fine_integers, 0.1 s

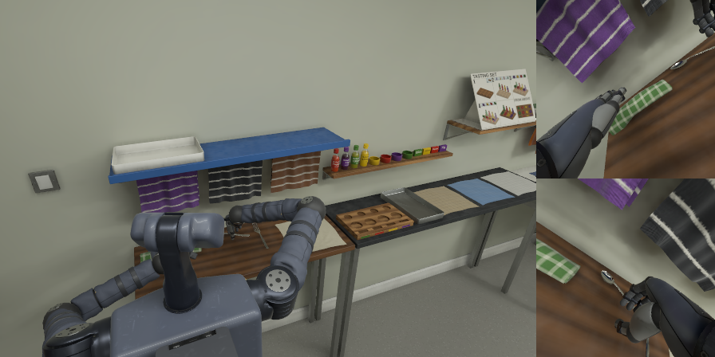R 660 -268 946, 13 -2 -99, 98 -12 13, 24, tips 15 27 124, 21 66 125, 4 66 125, -13 67 122, -27 69 109. L 592 12 926, 34 0 -94, -94 3 -34, 30, tips 56 -104 74, 27 -143 97, 4 -153 102, -18 -145 97, -40 -123 85. Base. Camera -493 20 1816, 83 -33 -45, -38 -93 -1
66004,-26831,94610,22746,20185,1302,2394,1488,2723,12411,2138,6602,12493,383,6632,12506,-1264,6656,12168,-2731,6874,10921,59180,1178,92596,-20010,20557,-3527,2955,5582,-10365,7436,2733,-14345,9679,399,-15295,10194,-1753,-14454,9716,-3996,-12291,8521,0,0,0

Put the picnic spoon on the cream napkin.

69494,-27125,93722,23658,19391,993,2413,1461,2706,12413,2133,6648,12474,383,6638,12474,-1263,6641,12133,-2726,6892,10923,59208,1204,92556,-20015,20564,-3531,2963,5589,-10357,7444,2728,-14277,9757,399,-15292,10200,-1745,-14463,9753,-4019,-12229,8548,2,0,-3
